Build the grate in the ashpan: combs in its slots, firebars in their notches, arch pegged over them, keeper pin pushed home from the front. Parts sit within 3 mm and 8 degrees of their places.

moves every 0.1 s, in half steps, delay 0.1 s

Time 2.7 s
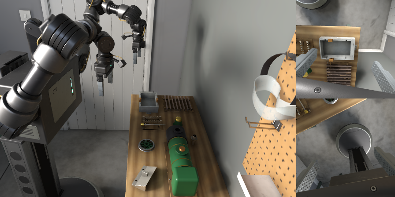C533 R459636479500600500482500402110e442557416 L491646590500600500517500598110e430569606

hold
B501500497
B502500487
B504500474
L503500495 B506500460
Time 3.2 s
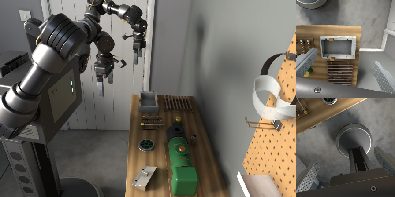C533 R459636477500600500479500402110e441557414 L495647587500600499521501598110e435569604

R503500495 B508500449
R503500493 B509499439
L502498498 B510499430
L502498498 B511499424
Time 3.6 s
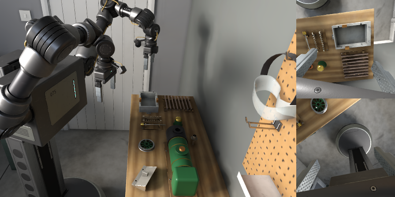C533 R462636462500600500463500407110e432557404 L515647564500600499537500593110e459569592

B512499421
B512499418
L500500498 B512499419
B512499423
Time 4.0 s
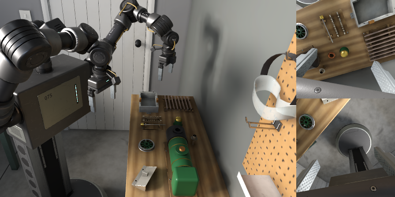C533 R461636442500600500443500418110e419557392 L536647530500600500557500582110e488569570

B511499427
B510499434
B508499444
R498500502 B507499455
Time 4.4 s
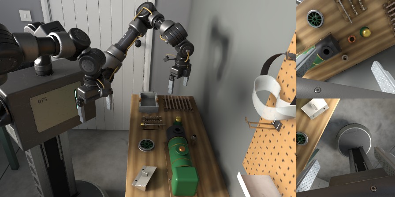C533 R456636426500600500428500431110e405557385 L547647497500600500572500570110e507569546

L499500504 B505500468
B503500480
L499500506
R501498504
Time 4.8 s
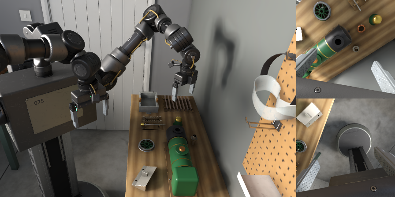C533 R454636421500600500423500436110e400557383 L549647486500600500576500565110e513569537

hold
R500500502
hold
hold
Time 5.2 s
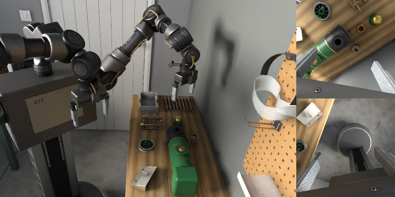C533 R454636422500600500424500436110e401557384 L549647487500600500576500565110e513569538

hold
hold
hold
R500496500
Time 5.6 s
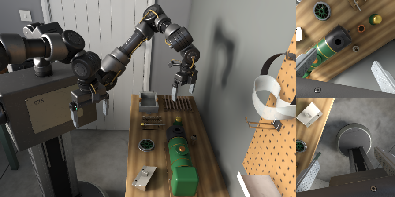C533 R454636422500600500424500436110e401557384 L549647487500600500576500565110e513569538

R500490500e500490500 Le505496503
R500484500e500484500 L500502500e509494504
R500478500e502478498 Le511490506
R498476500e502474500 Le513488505
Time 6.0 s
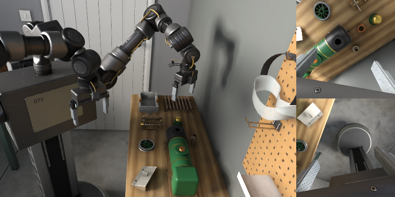C533 R454634422500600500424500436110e401555384 L549647487500600500576500565110e514568538

R500468500e500468500 Le513484505
R500464498e500462500 Le516484507
R500460498e500460500 Le518484506
R498456500e500456500 Le520482506
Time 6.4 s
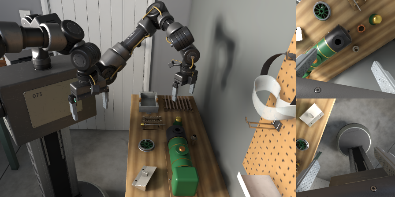C533 R454627421500600500424500436110e401548384 L549647487500600500576500565110e517565539

R498454500e500456500 Le519480504
R500452500e500454500 Le519480504
R500452500e500454502 L498500500e519480504
R500452500e500452502 Le519480504
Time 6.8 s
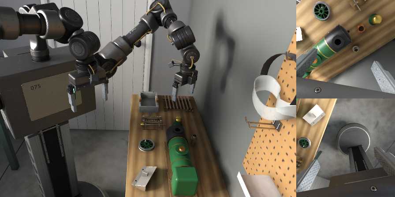C533 R454617422500600500424500435110e401539384 L549647487500600500576500565110e521561540

R500454500e500452500 Le519478502
R500454500e502452500 Le518478500
R498458500e502456498 Le518480500
R498460500e502458498 L500498498e516482500
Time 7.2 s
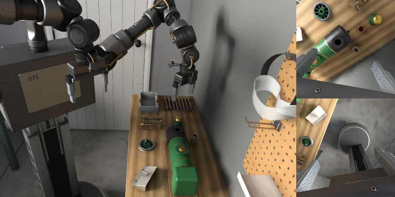C533 R454608422500600500424500436110e401530384 L549647487500600500576500565110e524557540

R500464498e502464498 Le514484499
R500468498e500468500 Le510484500
R500474500e500474500 Le508488500
R498480500e500480500 L500498500e506490501
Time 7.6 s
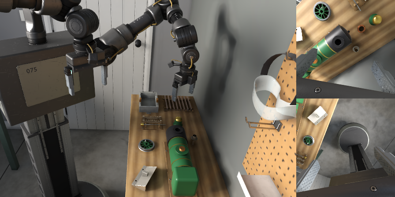C533 R454602421500600500424500436110e401523384 L549647487500600500576500565110e527554540

R500486500e500486500 Le504494501
R500492500
hold
hold
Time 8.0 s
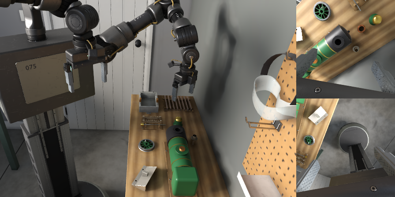C533 R454600422500600500424500436110e401521384 L549647487500600500576500565110e528553540

L498500502500498500460
L492514520500490500460
L485530542500480500460
L476550567500468500460
L469564583500462500460e481566580
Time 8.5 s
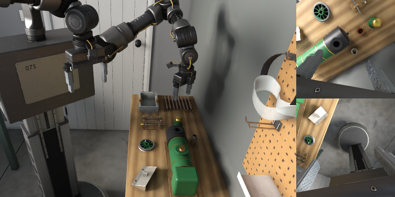C533 R454600421500600500424500436110e401521384 L547650492500600500570500571073e527560547

L461574591500456500460e469552581
L455574592500456500460e459520564
L446572592502454500469
L442570589502454500500
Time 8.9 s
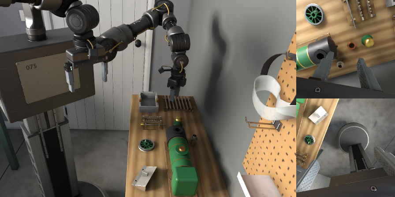C533 R454600422500600500424500436110e401521384 L540665509500600499547501588033e519566561

L437570587502454500500
L435570586500456500500
L433572584500456500500
L433574578500456500500
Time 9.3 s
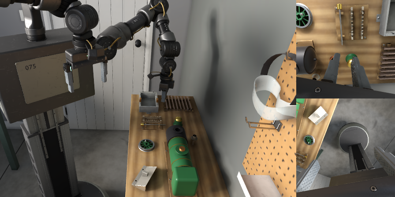C533 R454600421500600500424500436110e401521384 L528679525501600500518500598024e513564566

L444582563500466502500
L460584544500478502500
R500500498 L478578523
L492560510
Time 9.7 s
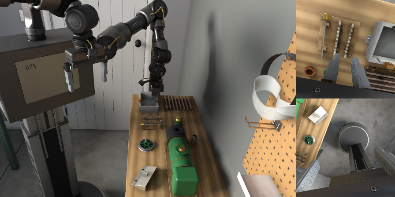C533 R454600422500600500424500436110e401521384 L518695537500600500497500600024e515572568

L498536502
hold
L498500500
hold
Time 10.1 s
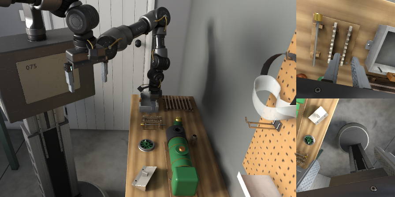C533 R454600422500600500424500436110e401521384 L518701537500600500497500600024e517576567

hold
hold
L502526500
L500554500
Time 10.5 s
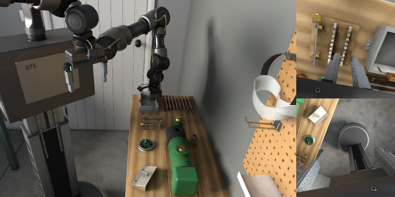C533 R454600422500600500424500436110e401521384 L518701537500600500497500600024e518577567

L500574500
L500572500502500498500
L500564500
L498552500
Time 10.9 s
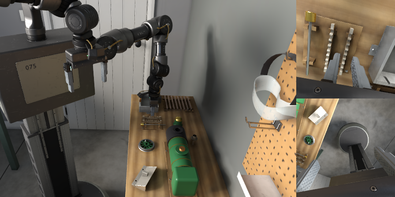C533 R454600422500600500424500436110e401521384 L518715537500600500498500600024e523589564

L500532498
hold
hold
hold
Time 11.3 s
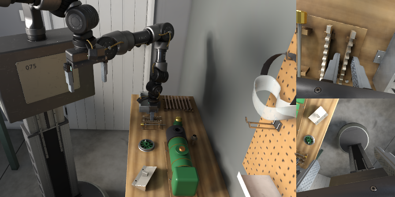C533 R454600422500600500424500436110e401521384 L518720537501600500498500600024e524593563

L500500500500500500476
hold
hold
hold
hold
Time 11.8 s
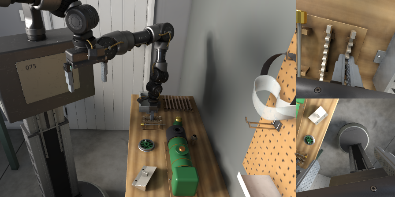C533 R454600422500600500424500436110e401521384 L518721537501600500498500600006e524593563

hold
L498486500
L498462500
L498436509
L495422526
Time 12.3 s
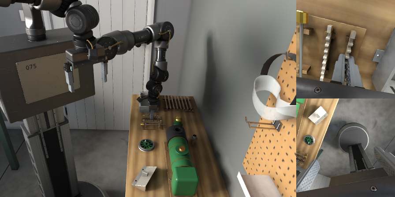C533 R454600422500600500424500436110e401521384 L518716537501600501498499600006e522587565

L491434551
L485460579e462438521
L482486596e470462515
L483498600
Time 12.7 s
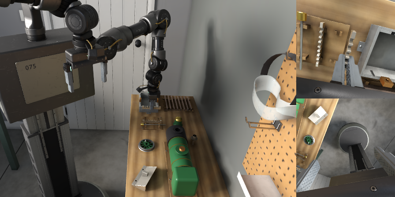C533 R454600421500600500424500436110e401521384 L516706548501600501498499600006e516575568

L486506585
L492518555
L494522528
L496514511
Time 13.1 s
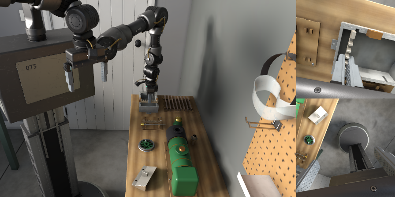C533 R454600422500600500424500436110e401521384 L513708563500600500498500600006e515575569

hold
hold
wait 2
L500502498
L500506498498502500500
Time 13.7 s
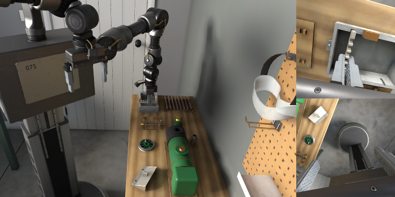C533 R454600422500600500424500436110e401521384 L513709564501600500498500600006e515576569

L500508500
L500506500
L500504498
hold
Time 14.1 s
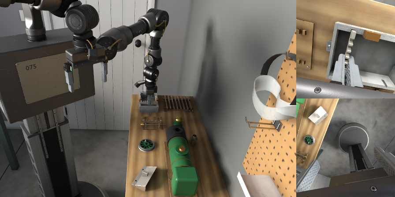C533 R454600422500600500424500436110e401521384 L513710564500600499499501600006e516578569

L500502498
L500500500
L498500502
L499500504
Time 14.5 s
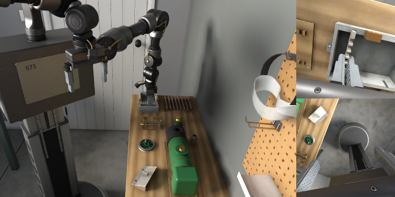C533 R454600422500600500424500436110e401521384 L513711564500600500498500600006e516578569

L499500504
hold
hold
L500500498
L500502498
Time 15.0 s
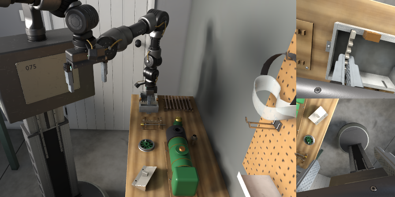C533 R454600422500600500424500436110e401521384 L513711564500600499498501600006e516578569

L500504498
hold
hold
hold
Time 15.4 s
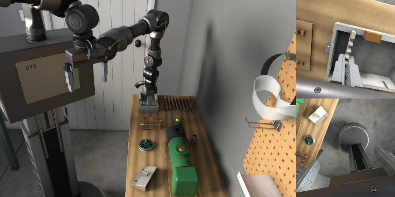C533 R454600422500600500424500436110e401521384 L513711564500600500498500600006e516579568

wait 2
L500508500
L500516500
L500522500
L500520500500500500516
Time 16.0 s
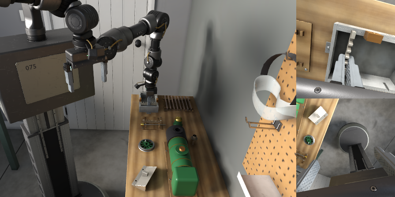C533 R454600422500600500424500436110e401521384 L513713564500600500498501600006e518581568

hold
hold
hold
L498494498
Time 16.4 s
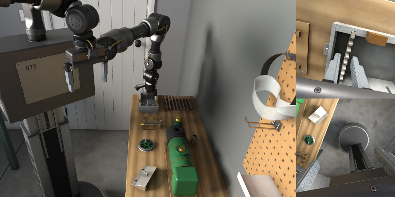C533 R454600422500600500424500436110e401521384 L513716564500600499498501600022e518583568

L500470498
L502444489
L507442457500500500503
L509462418
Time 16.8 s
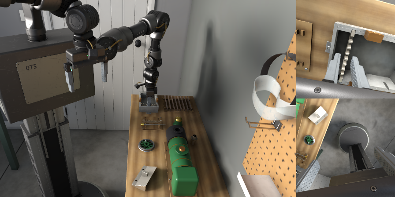C533 R454600422500600500424500436110e401521384 L514709563500600500498500600022e515575569

L512486389
L517500382
L518510377
L516514388
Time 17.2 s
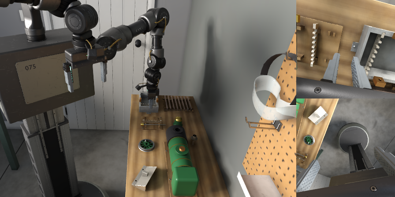C533 R454600421500600500424500436110e401521384 L516706542500600500498500600025e519579566

L511530420
L505542456
L500536484
hold
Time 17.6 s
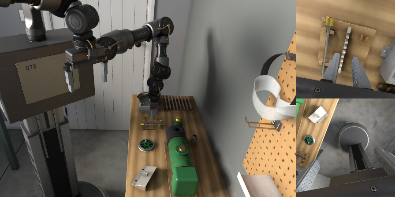C533 R454600421500600500424500436110e401521384 L518712528500600499498501600025e524591563

hold
hold
hold
hold
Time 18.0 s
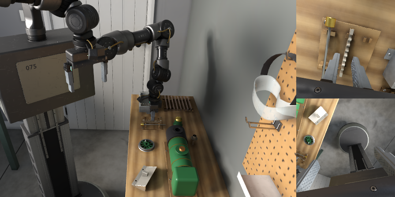C533 R454600422500600500424500436110e401521384 L518713528500600499498501600025e524591563

L500500500
L500508500
L500524500502498500500
L500536500
